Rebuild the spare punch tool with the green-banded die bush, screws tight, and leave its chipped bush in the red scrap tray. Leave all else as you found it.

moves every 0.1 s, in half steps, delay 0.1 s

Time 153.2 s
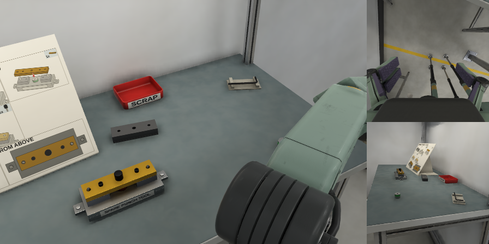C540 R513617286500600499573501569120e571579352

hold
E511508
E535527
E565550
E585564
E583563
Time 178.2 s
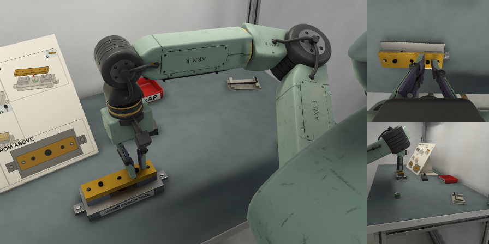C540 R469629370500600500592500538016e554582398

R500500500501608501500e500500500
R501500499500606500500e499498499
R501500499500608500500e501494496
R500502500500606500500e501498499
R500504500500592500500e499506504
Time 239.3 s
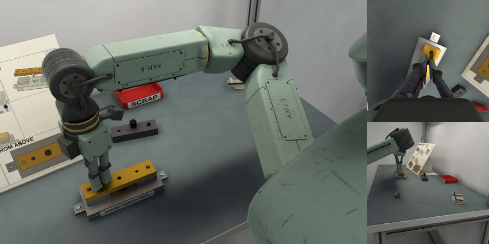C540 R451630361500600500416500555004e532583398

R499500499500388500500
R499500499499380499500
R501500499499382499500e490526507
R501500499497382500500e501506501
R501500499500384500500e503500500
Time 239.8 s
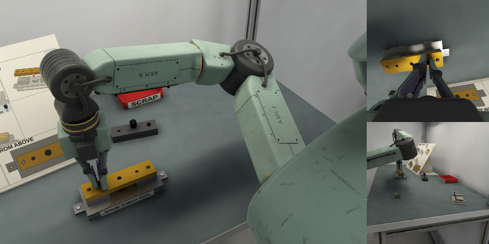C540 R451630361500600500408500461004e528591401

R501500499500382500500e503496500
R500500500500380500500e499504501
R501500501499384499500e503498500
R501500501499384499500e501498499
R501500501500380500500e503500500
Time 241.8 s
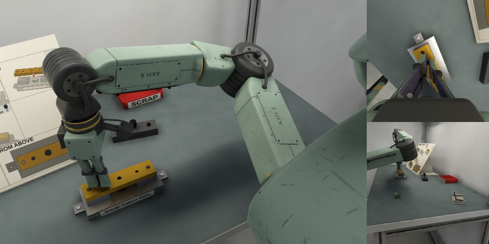C540 R451629362500600500489500599004e528593402

R499500499500452500500
R499500499500482500500
hold
hold
R500500500500502500510
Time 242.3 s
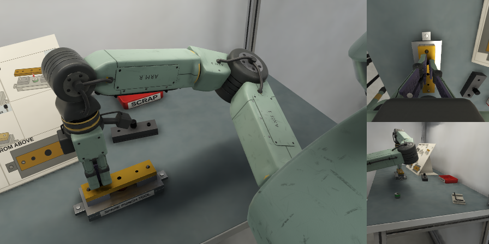C540 R451629362500600500459500591004e526597402

hold
R499500499500500500500
hold
R500500500500506500500
R501500501500534500500
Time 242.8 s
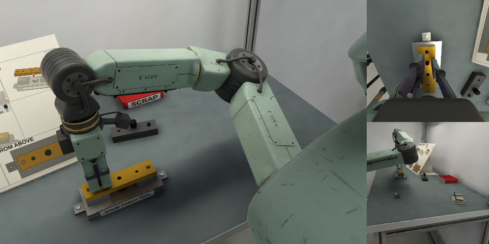C540 R451629361500600500460500592016e526597402

R501498499500568500500
R501498499500594500500
R500500500500610500500e524450487
R501500501501618501500
R501498501501620501500
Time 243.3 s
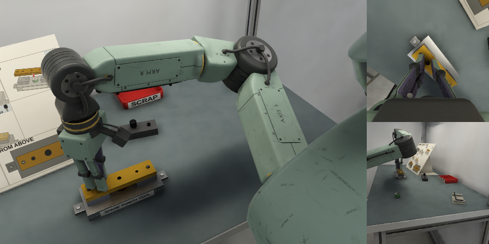C540 R451629361500600500536500593016e530589400

R500500500499618501500e510480493
R500500500499614501500e499504501
R500502500500604500500e500506503
R500502500501586501500
R500500500500550500500
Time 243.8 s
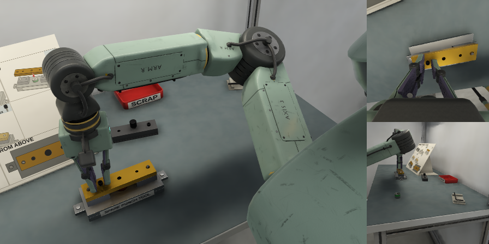C540 R451630361500600500599500517016e532583398

R500500500500518500484
hold
hold
hold
hold
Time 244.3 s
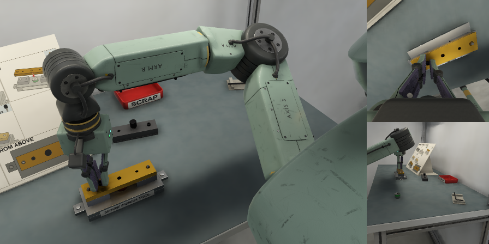C540 R451630361500600500600500502006e533581397

R499500501
R499500501500494500500
R499500501500474500500
R499500501500448500500
R499500501499424501500
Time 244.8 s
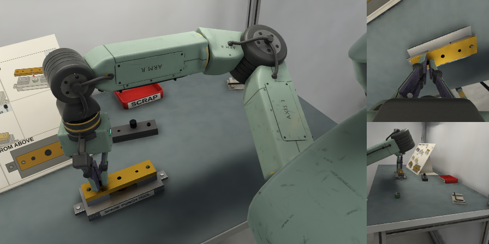C540 R452630361501600500599499515004e532582398

R499500501499410501500
R499500501500404500500
R499500501501408499500e489518506
R497500500500418500500e499498499
R497500500500436500500
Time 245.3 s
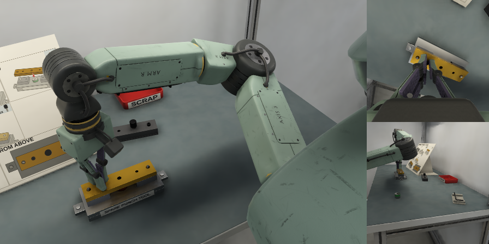C540 R451629362500600500555500583004e529591401

R499500501500464500500
hold
hold
R500496500
R500492500
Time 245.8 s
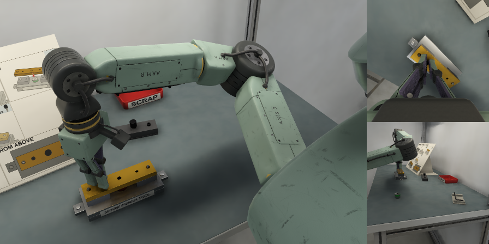C540 R451629362500600500535500594004e529592401

R500484500
R500478500
R500474503500502500500
R500472511500504500500
R499476538500514500500
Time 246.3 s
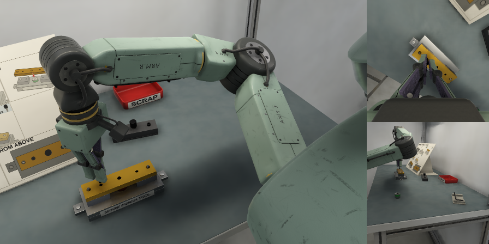C540 R451624362500600500536500593004e529590401

R501482568500526500500
R501488599500538500500
R501492619500546500500
R501500627501548499500
R503506629503548500500
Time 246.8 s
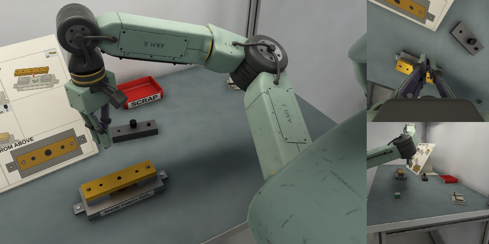C540 R452620390500600499567501575004e536589401

R502512617503544500500
R501514599503538500500
R499510564503524500500
R500506534503514500500
R499502513
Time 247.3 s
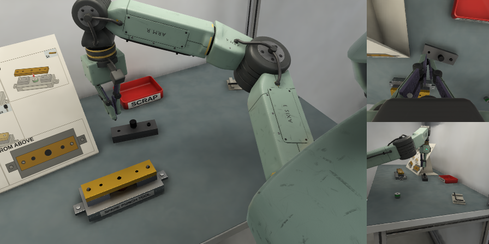C540 R452623412501600500585500552004e537590402

hold
hold
hold
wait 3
R500508500499498501500
R500518500
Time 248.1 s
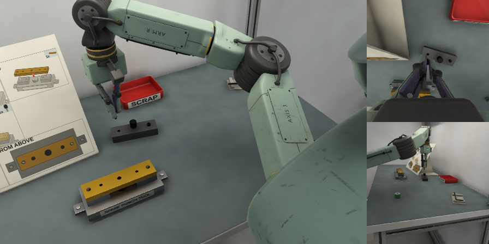C540 R452623412501600500585499552004e537590402

R501534501500496500500e513510504
R503544500500494500500
R503542500500494500500
R500534500
R500530500
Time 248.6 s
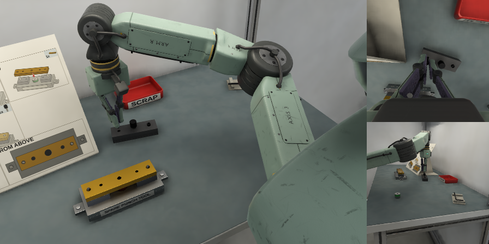C540 R452633412500600500583500556004e539594403

R500524500
R500516500
R500508500
R500504500
hold
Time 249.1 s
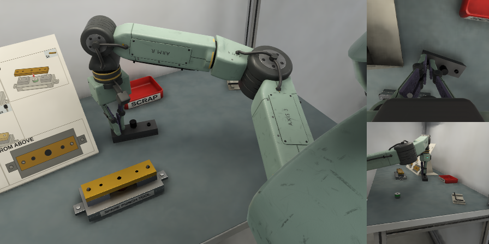C540 R452637412500600500583500556004e540596404

hold
hold
R500500500500500500510
hold
hold
hold
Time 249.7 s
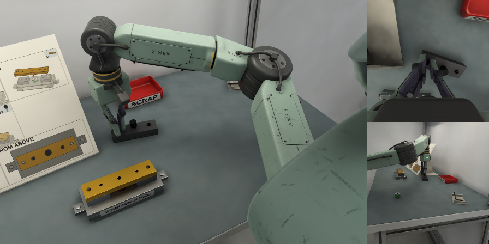C540 R452638412500600500583500556011e540596404

hold
hold
R500498500
R500494500
R500480500
R500464500
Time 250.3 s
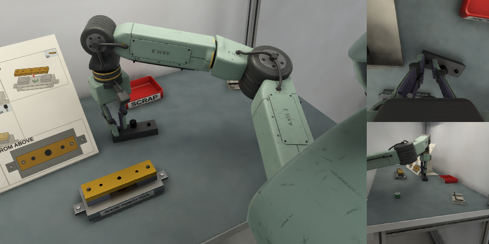C540 R452637412500600500583500555016e540596404

R501450496500504500500
R501440487501512501500
R505444472500530500540
R509456450500552500500
R512476433500570500500
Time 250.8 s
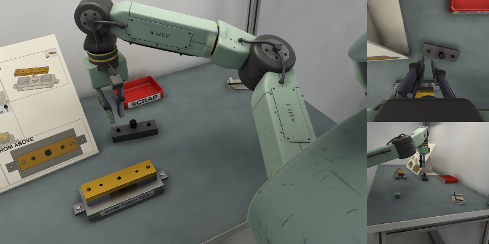C540 R453622406500600500593500536021e540587401

R513486418500586500500
R515492411500592500500
R515498408500596500500e514470486
R515506411497596500500e506492497
R516512412497594500500e501502501
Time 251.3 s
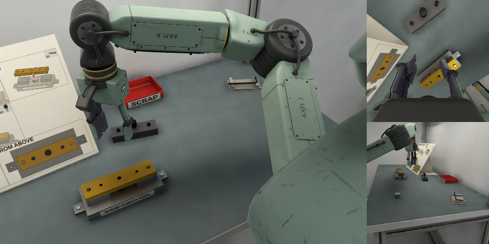C540 R457620385500600501592501461056e544579397

R515512419499586501500e493510504
R512512428499574501500e493506501
R507508450497552500500e492506503
R504504470499532499500e489510506
R501502487499514499500e492512506
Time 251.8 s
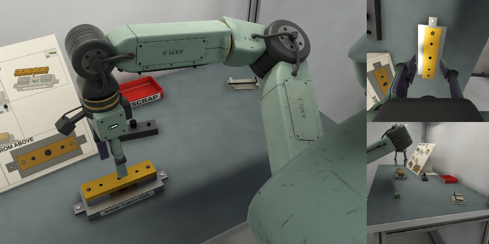C540 R460622367500600500548500412056e543579397

Re497506503
R500500500500502500500
hold
hold
hold
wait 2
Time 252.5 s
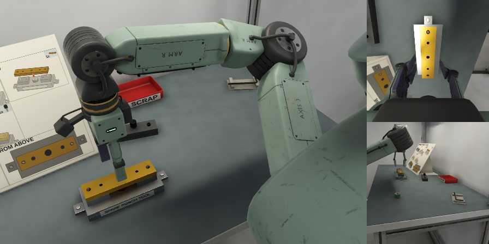C540 R460623366500600500544500410056e542580398

R500510500
R500520500
R501532501
R501538501
R500536500
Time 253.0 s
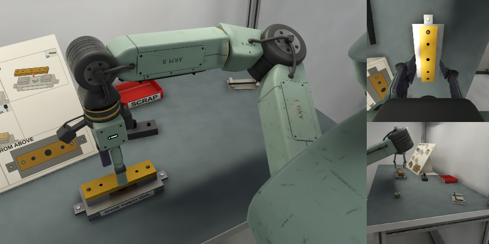C540 R460628366500600500544500410056e542582399

R500528500
R501518499
R500510500
hold
R500502500
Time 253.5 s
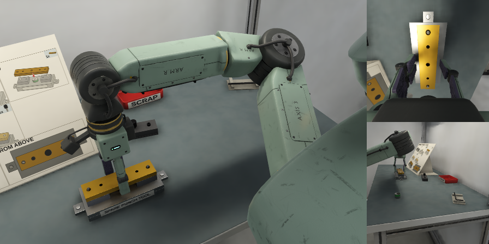C540 R460634366500600500544500410056e542585400

R500500500499500501460
R500500500500500500460
R500500500500500500460
R500500500500500500460
R500500500500500500460
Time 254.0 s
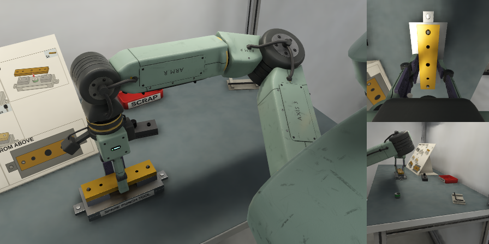C540 R460634366500600500544500410040e542585400

R500500500500500500490
R500500500500500500490
R500500500500500500490
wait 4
R500498500
R500496500
R500488500
R500480500
R503472500
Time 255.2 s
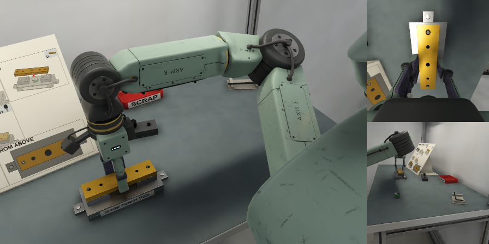C540 R460633366500600500544500410040e543585400

R508466500
R525468500
R545476500
R566484501
R581492501
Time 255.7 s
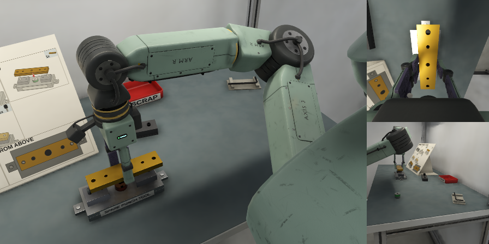C540 R465626366500600500544500410040e548583399

R589496501
R591498499
R586498501
R586500501
R575510501e582510471
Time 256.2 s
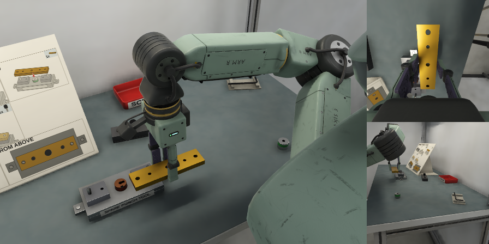C540 R489626366499600501544501410040e570588396

R557522500e572500467
R534538500
R517550500499500499500
R507552501
R503544500
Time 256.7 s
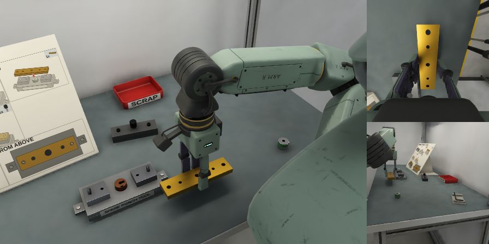C540 R502634366500600500544500410040e586593391

R500532500
R500520500
R500508500
hold
hold
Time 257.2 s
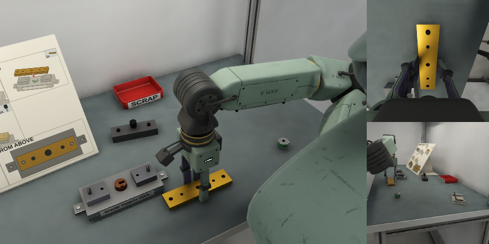C540 R502643366500600500544500410040e587597392

R501502499500500500516
hold
hold
R500502500
hold
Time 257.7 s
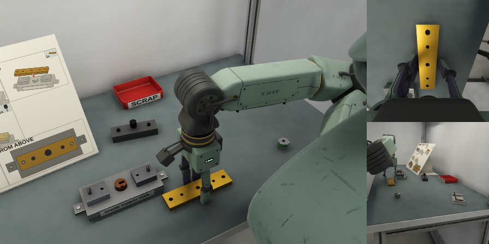C540 R502643366500600500544500410054e587598392

hold
R500498500
R500492500
R500478500
R499458499
R494444500
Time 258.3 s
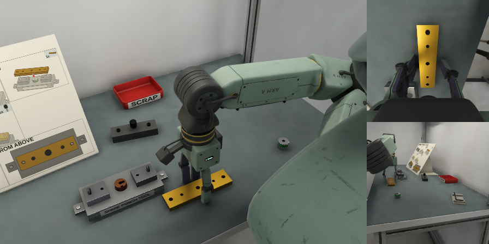C540 R502641366500600500544500410056e587597392

R489436500
R472446500
R450464499
R428482499500500500484
R415492501
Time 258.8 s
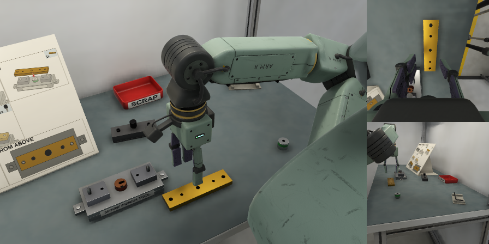C540 R494626366500600500545500410056e575585394

R411498499
R408500499
R409502501e408490514
R415506501e408514519
R428514499e424520515
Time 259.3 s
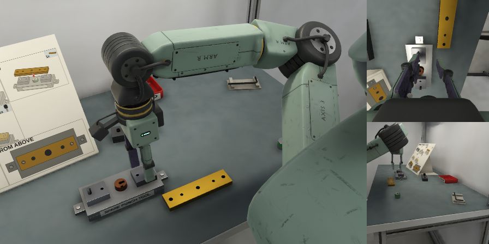C540 R472626366501600500544500410040e555580397

R450526499e451514508
R472534500
R487538502
R497534500
R500526500
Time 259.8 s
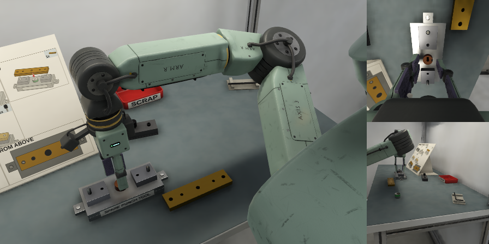C540 R460633366500600500545500410040e542584400

R500518500
R501512501
R501506501
R500502500
hold
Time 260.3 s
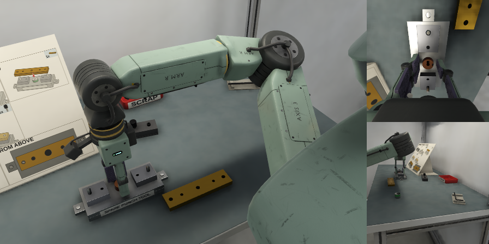C540 R460637366500600500545500410040e543586401

R500500500500500500460
hold
hold
hold
hold
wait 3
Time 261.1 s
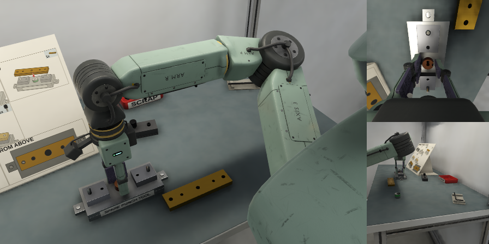C540 R460637366500600500545500410025e543586401

hold
hold
hold
hold
R500498500
R500494500
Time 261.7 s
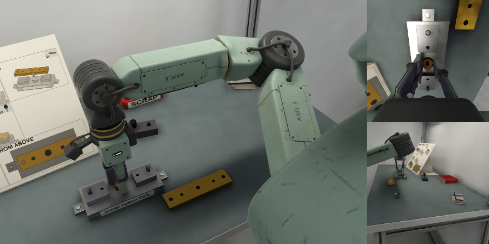C540 R460637366500600500545500410024e543586401

R500484500
R500470500
R500454503
R500444508
R499444530
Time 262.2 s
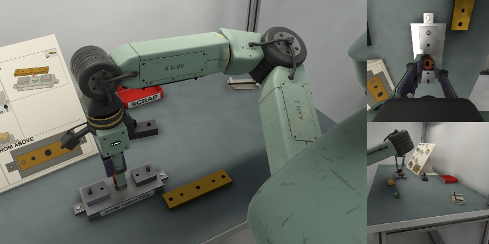C540 R460630366500600500544500410024e543584400

R500452557
R502468589
R501484613
R501492624
R501494630501498499500
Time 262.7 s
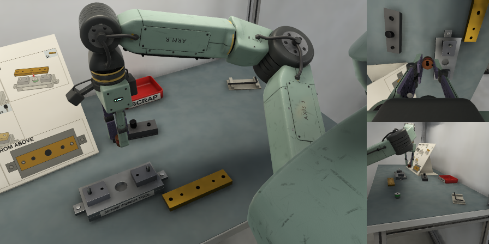C540 R461620388500600499545499410024e546583399

R503496629
R503500632
R501506633
R501510633
R501512630504498501500
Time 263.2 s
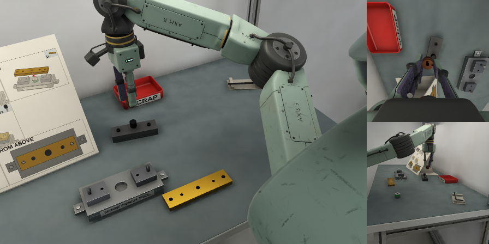C540 R462621427501600498545498411024e542588401

R500514626
R501512613
R499510598
R499506564
R497504534
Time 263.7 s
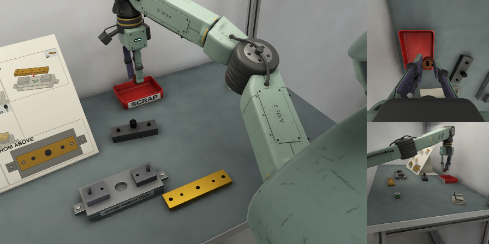C540 R463624454500600499546499411024e530591401

R499502513
hold
R500500500500500500500
hold
hold
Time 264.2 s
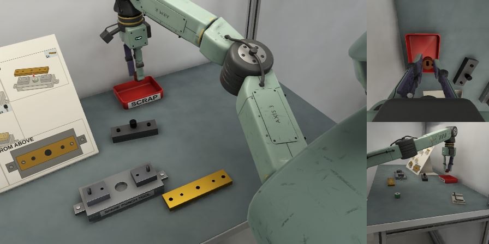C540 R462624456500600500546500411024e529591401

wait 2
R499508501
R497522500
R496544499
R496560499
R497554500
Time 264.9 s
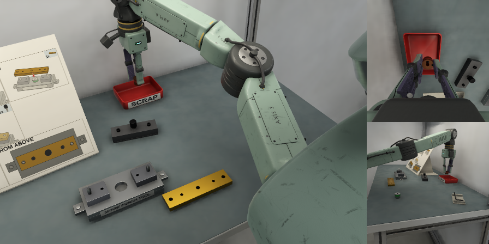C540 R462631456500600500546500411024e531595403

R497542500
R499526499
R500512500
R500502500
R500500500
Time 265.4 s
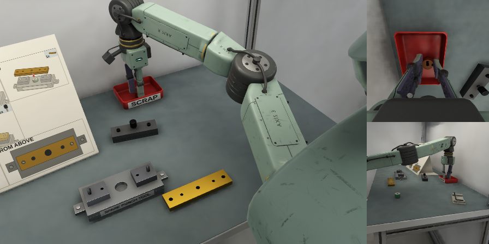C540 R461639456500600500546500411024e532598404

hold
hold
R500500500500500500512
hold
hold
hold
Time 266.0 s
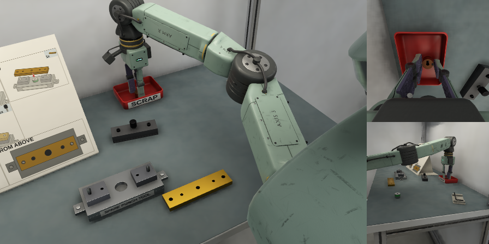C540 R461639456500600500546500411031e532598404

hold
hold
R500498500
R500494500
R499482499
R499468499
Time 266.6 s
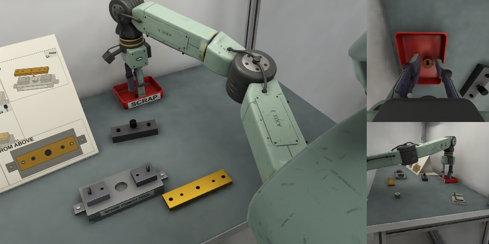C540 R461638456500600500546500411036e532598404

R501452499
R506440497
R520440489500500500510
R541450476
R565466463
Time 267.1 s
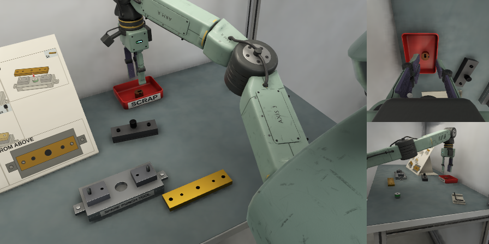C540 R464624454500600500546500411040e531591402

R586482450
R600492441
R606494438e626492481
R607496437e621480465
R608496435496502499500e618484457
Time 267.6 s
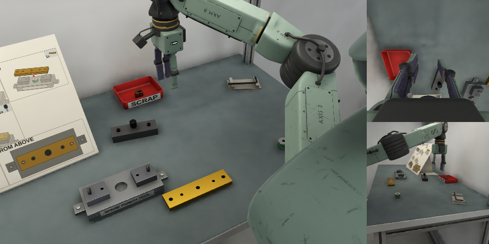C540 R489620439500600501546501411046e561588399

R606498435
R606502435
R608504435
R608506435e601492423
R608508435499502499500e598490411
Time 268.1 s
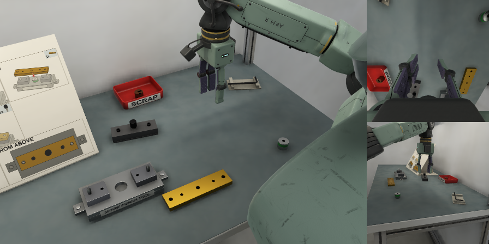C540 R517620421500600501545501411046e591588386

R607508434e591508413
R604508437e583504402
R606510438e577500390
R597508441e564512400
R583506450e547504406
